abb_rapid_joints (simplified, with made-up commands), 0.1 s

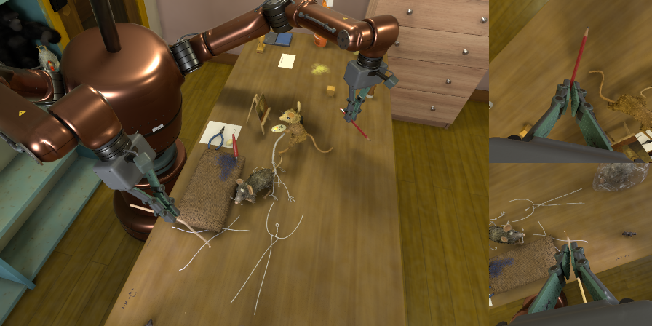R joints 143 44 -121 54 -34 70 -17, 787 -19 174, 31 29 -90, 69 -72 0, 4. L joints 141 86 -119 67 117 -100 0, 642 597 112, 1 0 -100, -7 -100 0, 5. Torso joints 175. Camera 1191 -36 764, -59 29 -75, 43 90 1
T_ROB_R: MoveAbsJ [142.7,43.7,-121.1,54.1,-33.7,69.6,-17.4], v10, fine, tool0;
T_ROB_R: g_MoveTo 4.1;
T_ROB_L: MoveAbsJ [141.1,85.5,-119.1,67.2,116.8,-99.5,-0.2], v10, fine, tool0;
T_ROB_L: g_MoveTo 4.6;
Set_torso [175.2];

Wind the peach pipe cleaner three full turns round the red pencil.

T_ROB_R: MoveAbsJ [145.1,45.3,-120.8,57.2,-34.1,70.4,-15.6], v150, fine, tool0;
T_ROB_R: g_MoveTo 0.0;
T_ROB_L: MoveAbsJ [143.0,87.3,-118.8,69.2,116.1,-101.3,0.7], v100, fine, tool0;
T_ROB_L: g_MoveTo 0.3;
